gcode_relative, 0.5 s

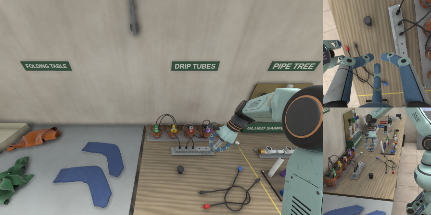R 454 -70 1009, -5 35 -94, 71 -65 -28, 21, tips 0 -18 146, 16 9 146, -16 9 146. Base. Camera 60 210 1550, 82 0 -58, 0 -100 0

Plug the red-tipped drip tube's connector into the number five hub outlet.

G91 G1 X-69.6 Y8.4 Z-59.5 A8.7 B12.1 C-12.4 S20.6
